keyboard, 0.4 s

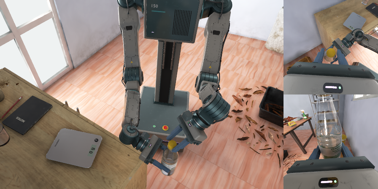R 116 896 433, 83 26 -49, -50 0 -86, 62. L 113 747 436, -61 77 -20, -31 0 95, 42. Camera 982, 0 74 67, 100 0 0

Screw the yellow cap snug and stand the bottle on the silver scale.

R> x2 L> a1 f2 i5 l15
